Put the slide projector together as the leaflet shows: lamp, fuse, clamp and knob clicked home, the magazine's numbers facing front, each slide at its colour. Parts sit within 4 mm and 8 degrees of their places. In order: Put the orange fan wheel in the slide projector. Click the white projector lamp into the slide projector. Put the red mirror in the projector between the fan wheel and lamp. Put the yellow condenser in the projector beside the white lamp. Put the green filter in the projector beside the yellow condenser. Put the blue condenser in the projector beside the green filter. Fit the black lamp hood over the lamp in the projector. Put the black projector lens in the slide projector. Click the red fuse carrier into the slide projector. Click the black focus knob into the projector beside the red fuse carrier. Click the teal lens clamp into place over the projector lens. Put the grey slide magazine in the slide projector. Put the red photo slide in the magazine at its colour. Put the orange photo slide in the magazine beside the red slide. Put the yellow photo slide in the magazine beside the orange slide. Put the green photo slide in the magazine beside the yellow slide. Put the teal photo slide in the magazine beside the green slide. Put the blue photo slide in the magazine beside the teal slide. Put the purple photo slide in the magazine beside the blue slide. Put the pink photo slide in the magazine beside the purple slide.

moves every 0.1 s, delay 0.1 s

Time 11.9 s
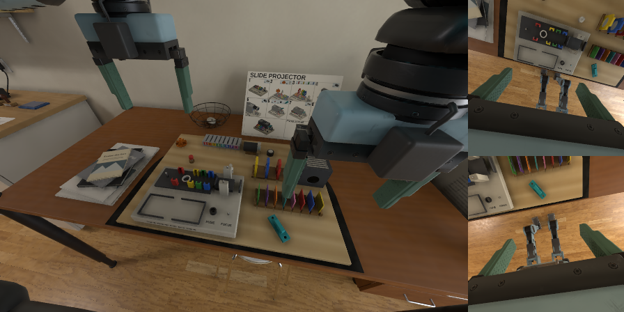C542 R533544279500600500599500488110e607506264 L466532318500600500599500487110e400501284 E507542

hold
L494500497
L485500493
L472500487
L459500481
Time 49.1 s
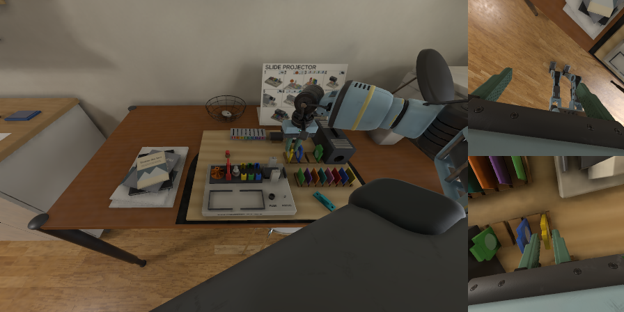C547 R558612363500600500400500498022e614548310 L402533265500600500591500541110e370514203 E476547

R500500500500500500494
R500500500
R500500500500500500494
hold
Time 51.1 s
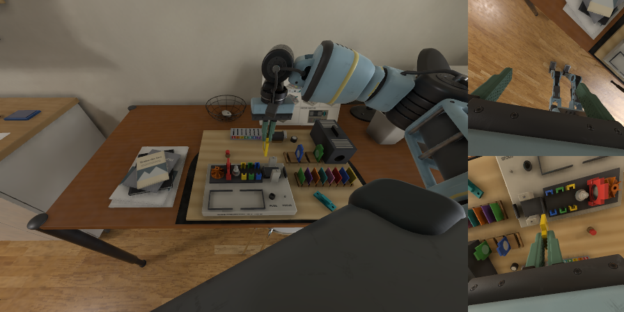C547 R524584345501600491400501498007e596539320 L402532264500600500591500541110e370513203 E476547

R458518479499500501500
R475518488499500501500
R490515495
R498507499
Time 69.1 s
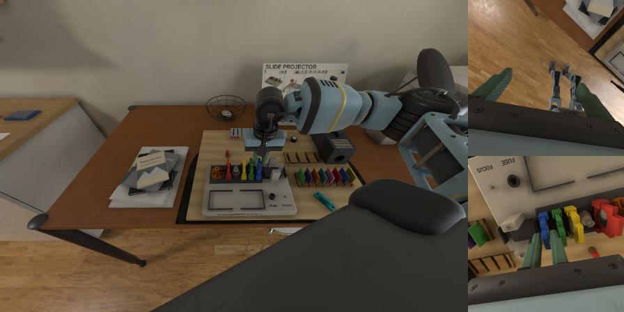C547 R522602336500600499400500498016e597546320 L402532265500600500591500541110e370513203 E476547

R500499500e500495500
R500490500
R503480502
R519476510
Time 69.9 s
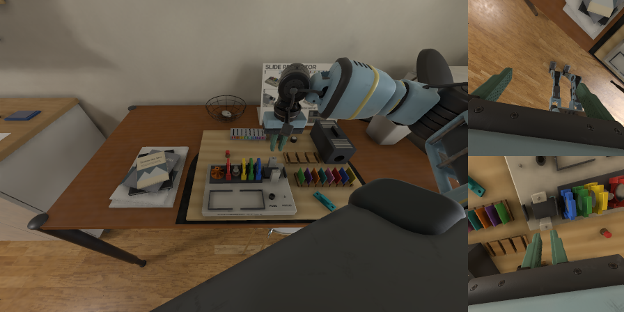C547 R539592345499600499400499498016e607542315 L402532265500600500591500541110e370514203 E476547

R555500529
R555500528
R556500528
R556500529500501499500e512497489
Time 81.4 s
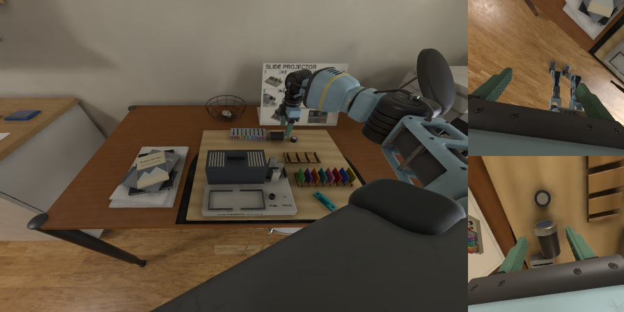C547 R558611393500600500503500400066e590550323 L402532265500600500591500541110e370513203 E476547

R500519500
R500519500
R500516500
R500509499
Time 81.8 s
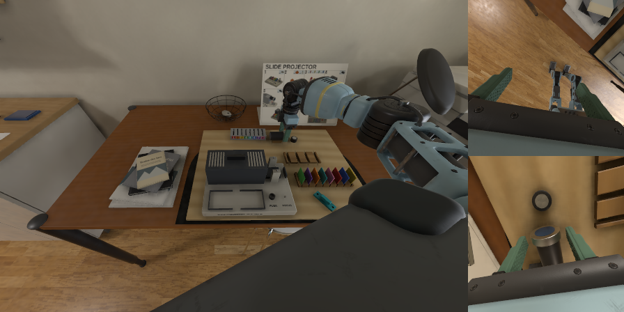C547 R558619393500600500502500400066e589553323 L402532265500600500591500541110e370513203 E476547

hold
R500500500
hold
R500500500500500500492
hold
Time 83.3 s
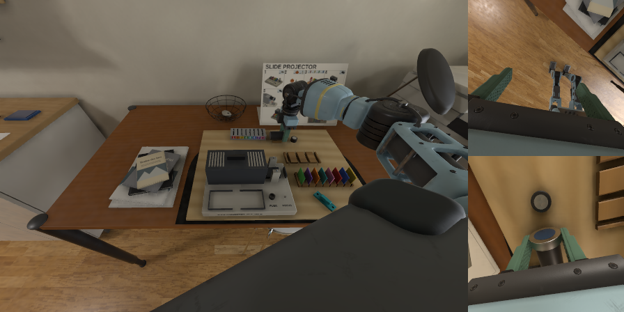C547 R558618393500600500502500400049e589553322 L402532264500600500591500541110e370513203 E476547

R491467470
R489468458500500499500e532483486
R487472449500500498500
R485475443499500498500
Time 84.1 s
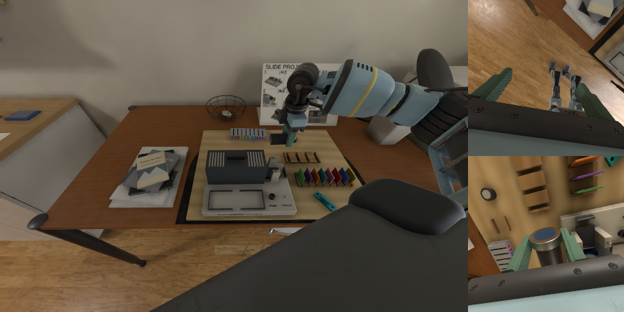C547 R548594356504600501503501400049e610543313 L402532265500600500591500541110e370514203 E476547

R489504459
R493517474e501502499
R497523489
R499519498
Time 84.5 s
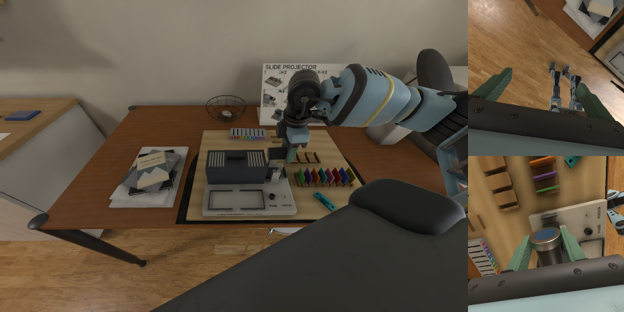C547 R544594338507600501503500400049e613543311 L402532265500600500591500541110e370514203 E476547

hold
R500502500
hold
hold
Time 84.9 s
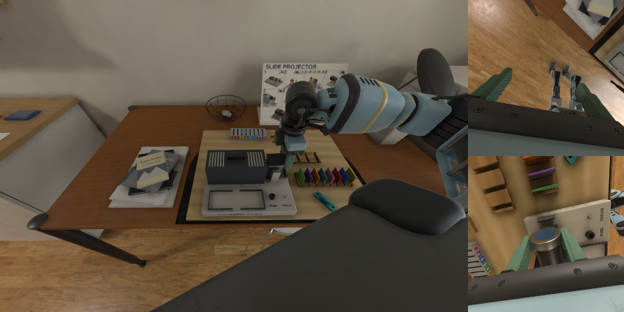C547 R544599337506600500503500400049e613544311 L402532265500600500591500541110e370513203 E476547

R499503499
R498507498500500501500
R499511498
R501513499
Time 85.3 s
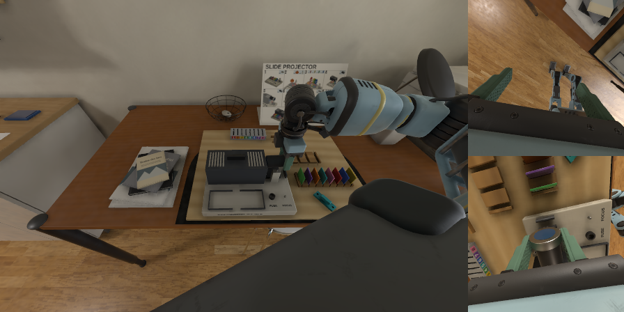C547 R543602336506600500503500400049e613545311 L402532265500600500591500541110e370513203 E476547

R501513499
R501512500
R500509500
R500506500
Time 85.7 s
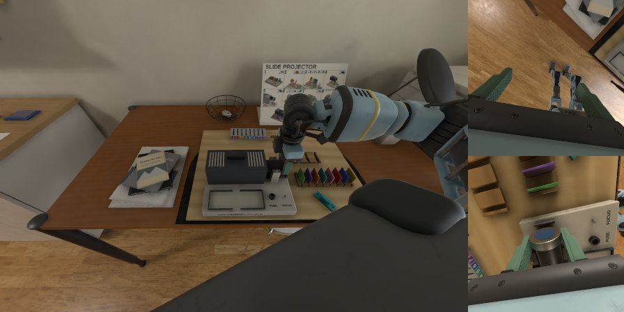C547 R544607336506600500503500400049e613547311 L402532265500600500591500541110e370513203 E476547

R498503500
R497502500500500501500
R497502500500500502500
R498504500500500504500
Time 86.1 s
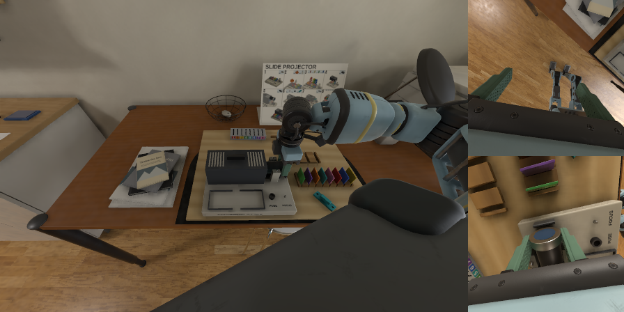C547 R543609336505600500503500400049e613548311 L402532265500600500591500541110e370513203 E476547

R499505500500500505500
R500506499500500505500
R500504499
hold
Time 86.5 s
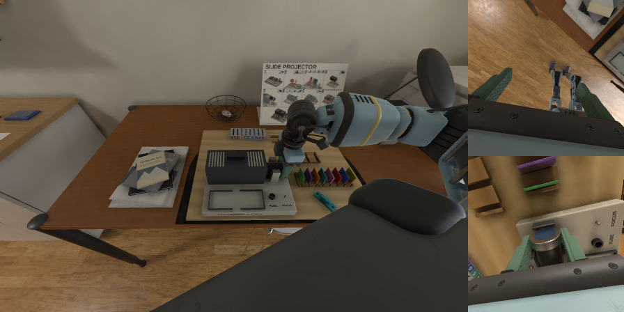C547 R544611336499600500503500400049e615548309 L402532265500600500591500541110e370513203 E476547

R499501500499500501500
hold
hold
R499501500500500500510
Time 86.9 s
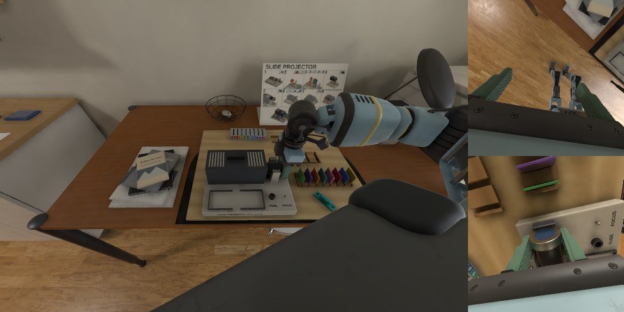C547 R544611336499600500503500400049e616548308 L402532265500600500591500541110e370513203 E476547

R499501500500500500509
hold
hold
R501498500
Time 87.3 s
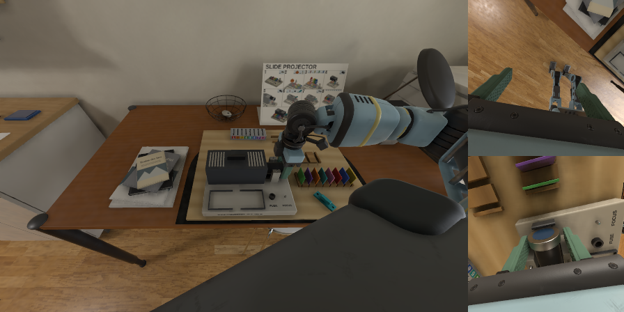C547 R543611336499600500503500400058e615548309 L402532265500600500591500541110e370513203 E476547

R500489500
R499476501
R498460502500499500500
R493450505500497500500e493483506
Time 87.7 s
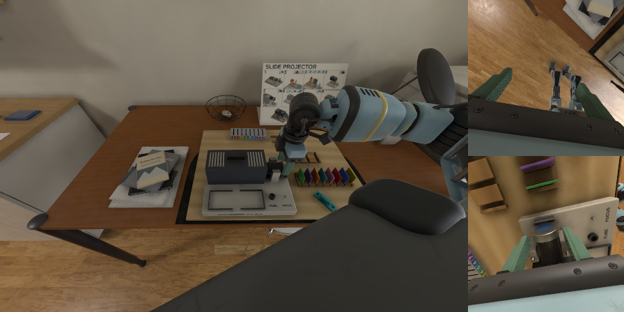C547 R543604336499600500503500400058e616547308 L402532265500600500591500541110e370513203 E476547

R474461515500489500500e475485519
R456480526500480499500e455492530
R446494531500476499500e444497532
R444499532500475499500
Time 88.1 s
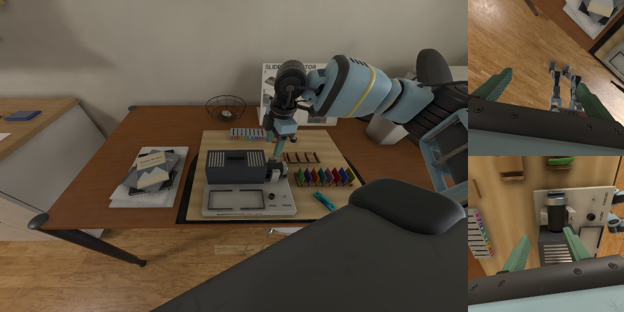C547 R530590345499600499524500403058e605542316 L402532265500600500591500541110e370514203 E476547

R444501532500475500500
R445501532500475500500
R448506530501477500500
R453511528501479500500
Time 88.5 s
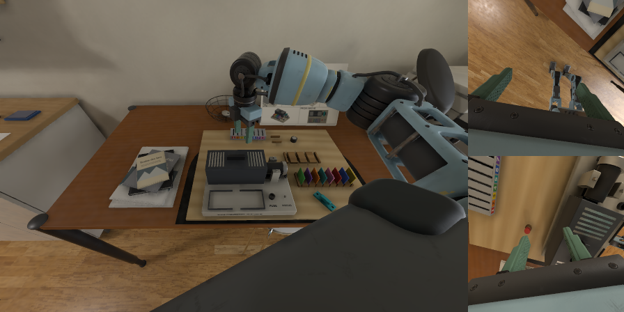C547 R505589358500600498558499419058e578541326 L402532265500600500591500541110e370513203 E476547

R469522519501485500500
R484533510501492500500
R495539504
R499539501
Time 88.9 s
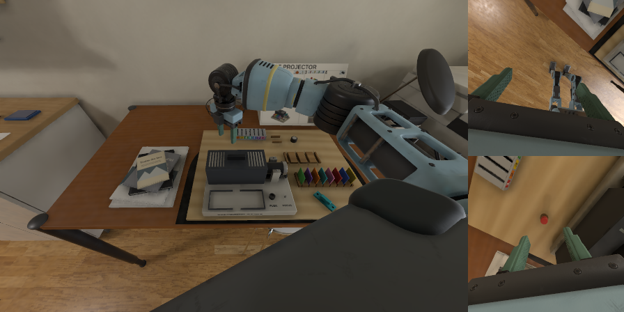C547 R493600365500600499572499431058e561545328 L402532265500600500591500541110e370513203 E476547

R500534500
R500527500
R500514500
hold
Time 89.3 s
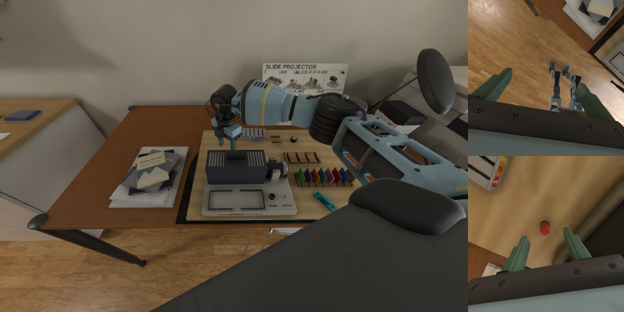C547 R493613366500600500572499431058e560552327 L402532265500600500591500541110e370513203 E476547

R500500500
hold
R500501500500500500492
R500506501
R501512503500499501492
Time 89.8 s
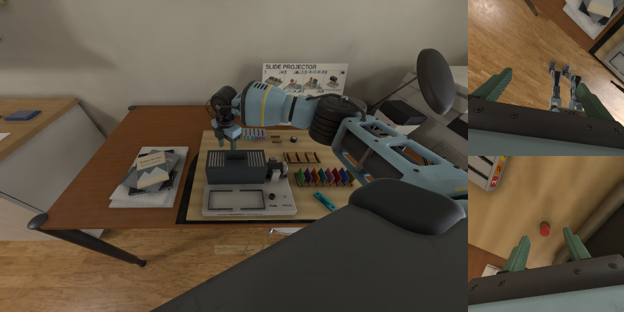C547 R493614366500600500572500431051e560553327 L402532265500600500591500541110e370513203 E476547

R501515502
R500513501500500500491
R500508500
hold
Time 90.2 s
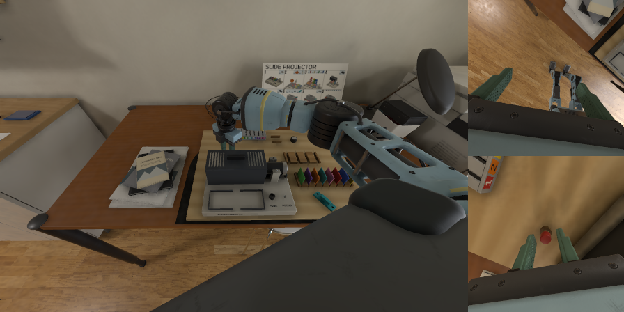C547 R494619366500600500573500431034e559556327 L402532265500600500591500541110e370514203 E476547

R500500500
hold
R500500500501500500466
hold
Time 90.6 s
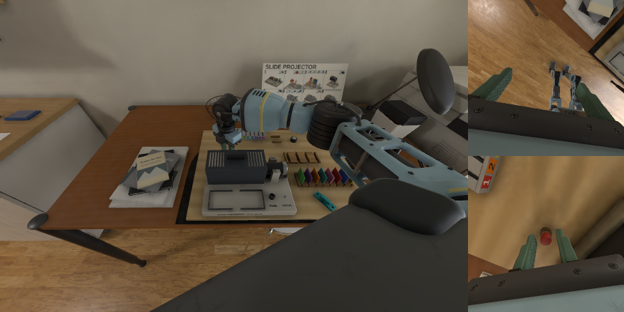C547 R493620366500600500573500431027e559556327 L402532265500600500591500541110e370513203 E476547

hold
hold
R500498500
R500490500
R500479500
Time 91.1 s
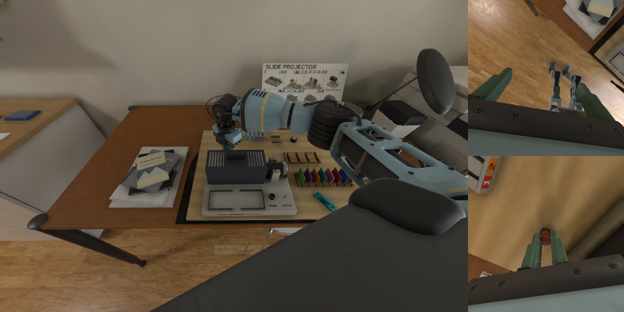C547 R494620366500600501573501431016e559556327 L402532265500600500591500541110e370514203 E476547

R500463501
R502450498499501500500
R510447486499505499500e516472502
R520451474499508498500e528474500
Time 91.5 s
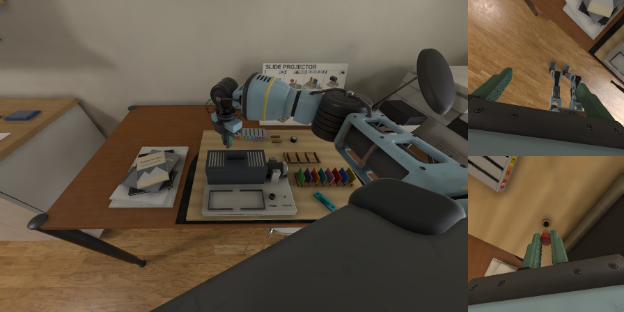C547 R494604366499600500572501431016e561549327 L402532265500600500591500541110e370513203 E476547

R528459463497510498500e535480498
R532467456496513498500
R536476451496514498500
R537483450496514498500
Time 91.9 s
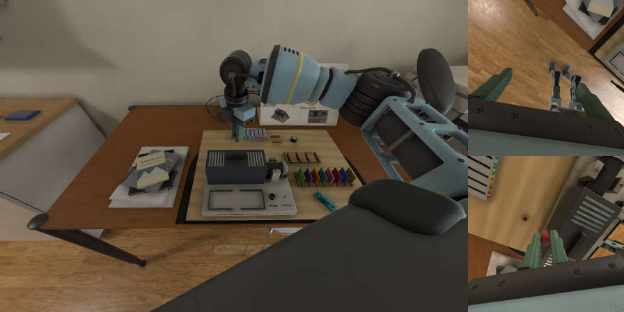C547 R505586351502600497561497421016e576539327 L402532264500600500591500541110e370513203 E476547

R538494447495515498500
R538504446495515497500e542500485
R536510449495515498500
R532514454495513499500
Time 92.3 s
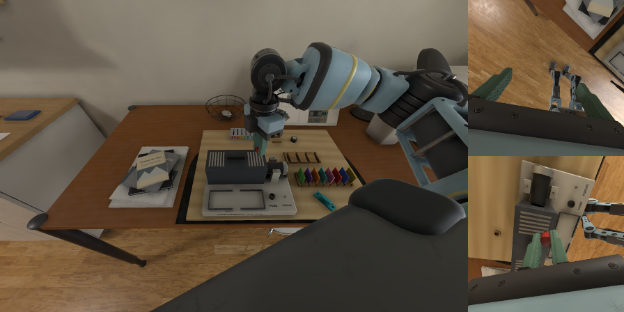C547 R521583328504600491542491410016e595538321 L402532265500600500591500541110e370514203 E476547

R523524466496509499500
R513532480497505499500
R506538491
R501539497499501500500
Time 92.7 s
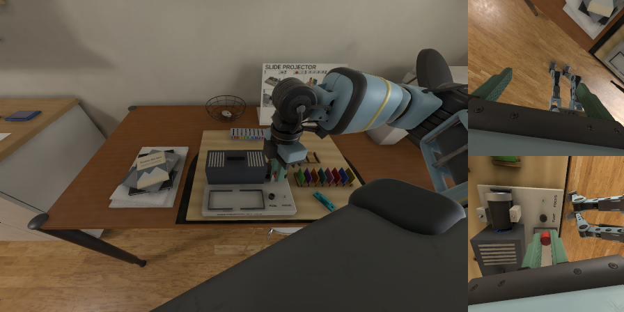C547 R531593314504599486529485405016e606543316 L402532265500600500591500541110e370514203 E476547

R500533499
R500525500e499507500
R500514500
hold
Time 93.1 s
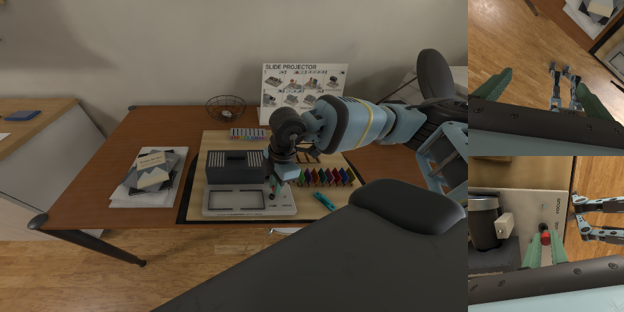C547 R532607313504599485528484405016e606549315 L402532265500600500591500541110e370514203 E476547

R500500500
hold
hold
R499503500
R498506500
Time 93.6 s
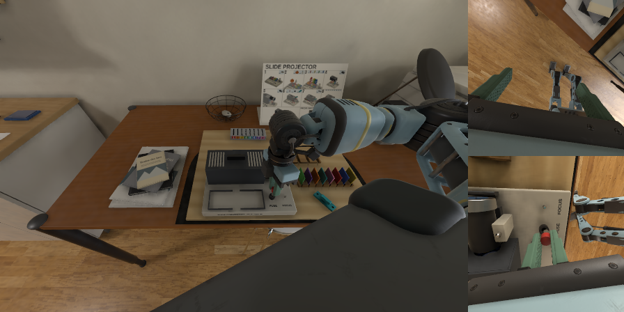C547 R532608313504599485528485405016e607549315 L402532265500600500591500541110e370513203 E476547

R499506500
R500505501
R500504502
R499502503
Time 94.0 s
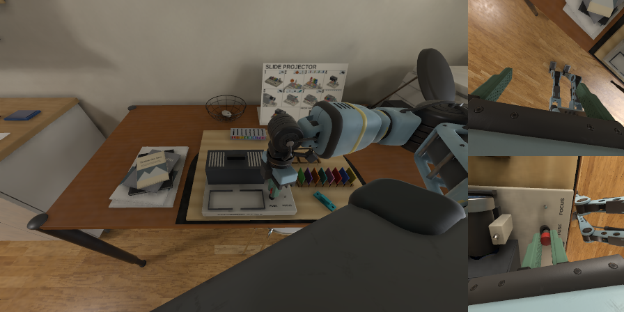C547 R532611313504599485528484405016e606550315 L402532265500600500591500541110e370513203 E476547

R499502502503500501500
R499502500507500503500
R500502499510500504500
R499502498511500504500
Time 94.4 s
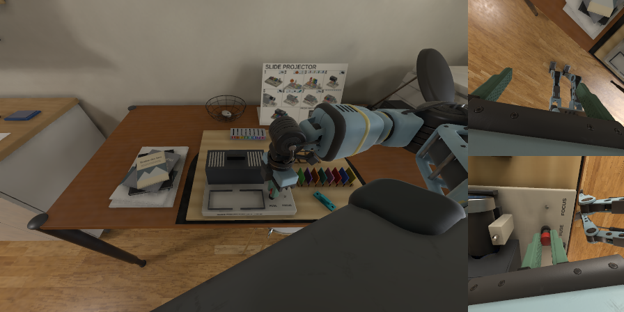C547 R532611313502600491528491404016e607550315 L402532265500600500591500541110e370513203 E476547

hold
R499501499502500501500
hold
R499501500
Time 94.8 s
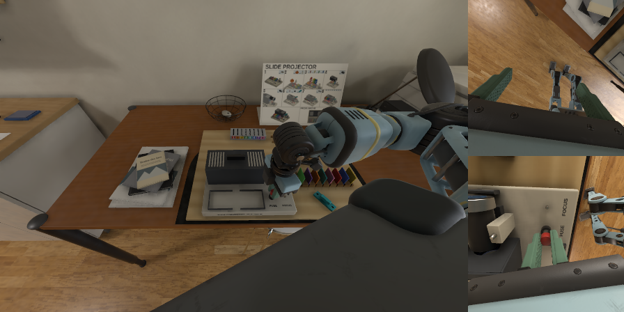C547 R532611313500600500528500404016e609550313 L402532265500600500591500541110e370513203 E476547

hold
R499503500
R499505500
R500508500
R500510500
R499512500
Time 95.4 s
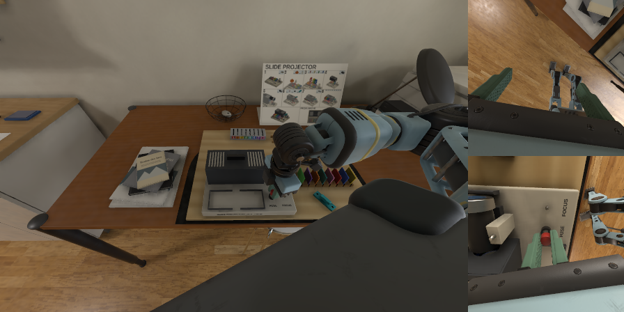C547 R532612313499600500528500404016e609550314 L402532265500600500591500541110e370514203 E476547

R499514500
R499513500
hold
R499506500
R499503500
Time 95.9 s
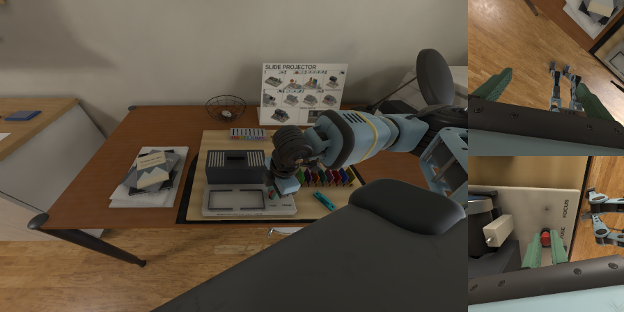C547 R532614313499600500528500404016e609551314 L402532265500600500591500541110e370514204 E476547

hold
hold
R499502500
hold
hold
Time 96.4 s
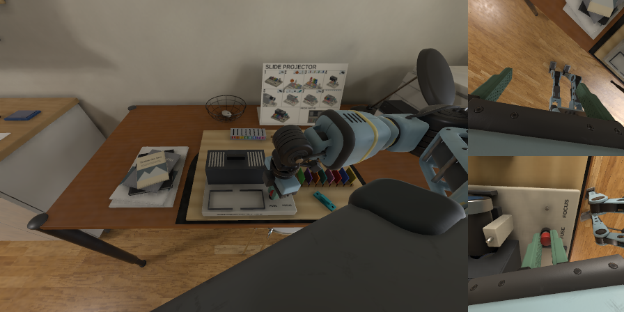C547 R532613313500600500528500404016e609551313 L402532265500600500591500541110e370513203 E476547

hold
R499501500
R500500500
R500499500
hold
hold
R499498500500500500528
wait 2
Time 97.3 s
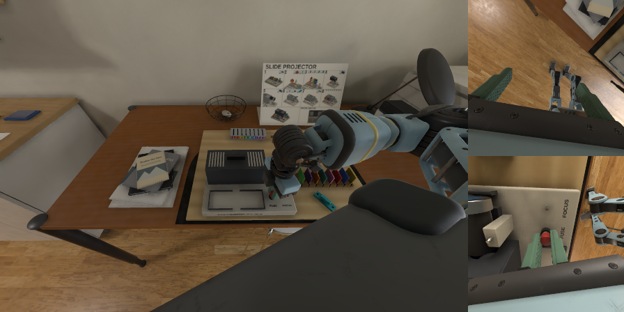C547 R532613313499600500528500404023e609551313 L402532264500600500591500541110e370513203 E476547

hold
R501501500
hold
R500495500
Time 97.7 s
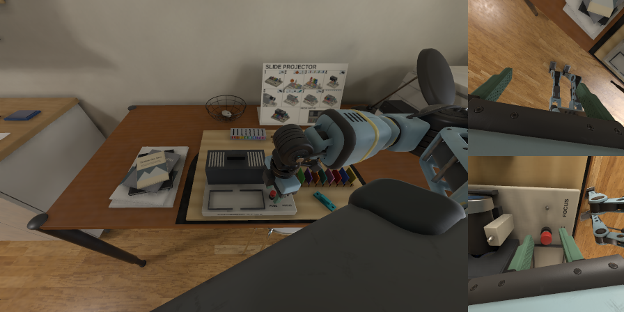C547 R532613313499600500528500404044e609551313 L402532265500600500591500541110e370513203 E476547

R500485500
R500471500e502486500
R500456501e501479501
R505456511500502500500
